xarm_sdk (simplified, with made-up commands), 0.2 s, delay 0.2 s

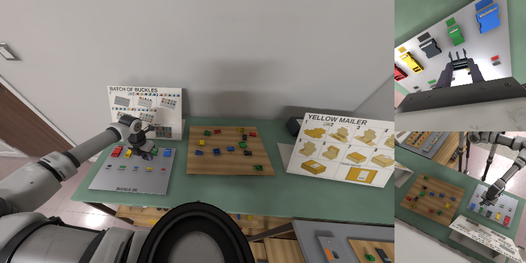R 615 245 56, -1 0 -100, -28 -96 0, 37. Base. Camera 250 -2 624, 69 -1 -73, -2 -100 0
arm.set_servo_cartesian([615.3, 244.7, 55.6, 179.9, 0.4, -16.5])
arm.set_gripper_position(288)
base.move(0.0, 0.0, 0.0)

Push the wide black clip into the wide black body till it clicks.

arm.set_servo_cartesian([613.0, 297.7, 41.8, 180.2, 0.5, -5.7])
arm.set_gripper_position(211)
base.move(0.0, 0.1, 0.0)
